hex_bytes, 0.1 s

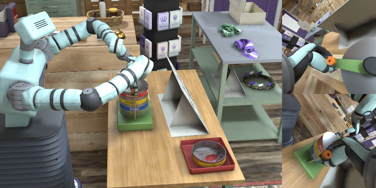R -40 843 1461, 0 100 0, -31 0 95, 30, tips 14 19 104, 18 61 106, 3 61 105. L -52 843 1659, 0 100 0, -66 0 -75, 29, tips 12 -18 105, 18 -59 106, 3 -59 105. Base. Camera 1847, 0 51 86, 100 1 0

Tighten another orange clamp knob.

8008008007FC7FEA51DA07FF8117FA8008008008008008008008078027F7806A51DAF800800800800800800800800800800800800
